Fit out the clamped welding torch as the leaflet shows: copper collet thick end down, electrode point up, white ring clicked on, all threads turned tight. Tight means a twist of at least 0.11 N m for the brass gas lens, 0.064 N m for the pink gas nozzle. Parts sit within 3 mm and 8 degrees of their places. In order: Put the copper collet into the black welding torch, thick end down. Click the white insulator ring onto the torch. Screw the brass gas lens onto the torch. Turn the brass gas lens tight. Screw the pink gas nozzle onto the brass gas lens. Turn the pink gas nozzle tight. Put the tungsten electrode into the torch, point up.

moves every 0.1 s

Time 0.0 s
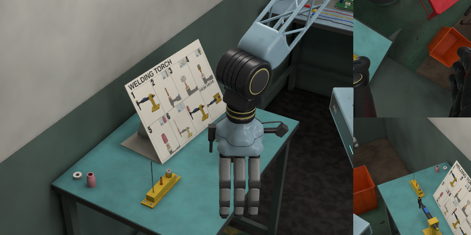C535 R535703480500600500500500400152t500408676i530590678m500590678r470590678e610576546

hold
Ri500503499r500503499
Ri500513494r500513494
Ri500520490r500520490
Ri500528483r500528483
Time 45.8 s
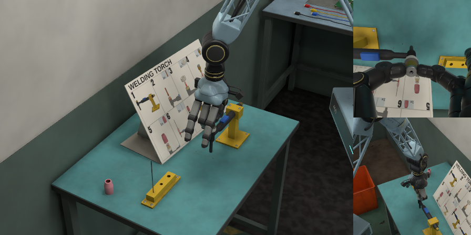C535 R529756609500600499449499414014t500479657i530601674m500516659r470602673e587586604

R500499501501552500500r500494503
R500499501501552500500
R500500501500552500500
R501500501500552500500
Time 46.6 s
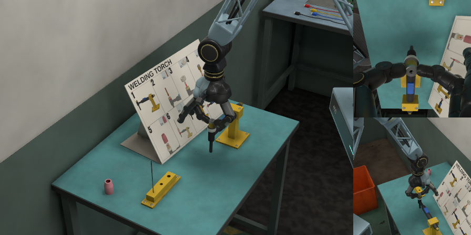C535 R529756609500600500421500561014t500479657i530599675m500516659r470595676e581586585

R502500501500552499500
R502500501500552500500
R502500500500552500500
R502500500500552500500
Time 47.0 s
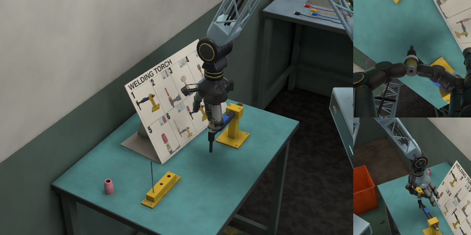C535 R529756609500600500489500599014t500479657i530599675m500517659r470595676e578588576

R502500500500552500500
R502500500500552500500
R502500500500552500500e492508471
R502500499500552500500
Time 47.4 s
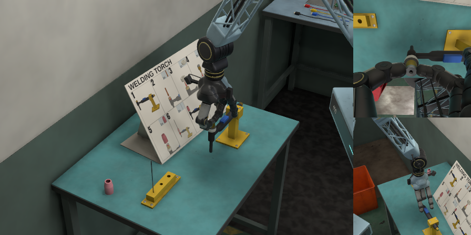C535 R529756610500600499563500578014t500478658i530599675m500516659r470595676e575590565

R502500499500551499500
R501500499500550499500
R501500499501550500500
R501500499501549500500
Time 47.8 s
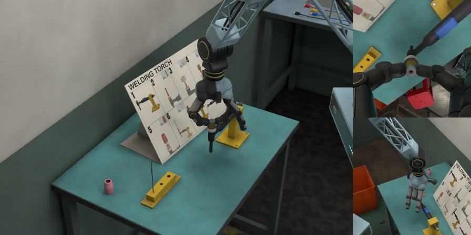C535 R529756609500600500599500511014t500478658i530599675m500516659r470595676e572595553

R501500499500544500500
R501500499500537500500
R501500499500528500500
R500500499500518500500
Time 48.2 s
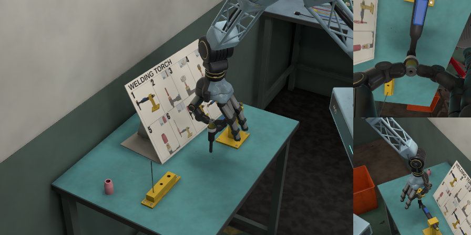C535 R529756609500600500591500459014t500478658i530599675m500516659r470595676e569600544

R500500500500509500500
hold
hold
Rt500507497m500490496
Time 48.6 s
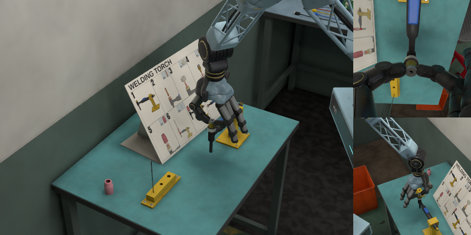C535 R529756609500600500586500448014t500478658i530599675m500516659r470595676e569600543

R501499500500498500500t500503499m500496499
R501499500501497500500t500499500m500499500
R501500500501495500500m500501500
R500500499500491500500t500499499
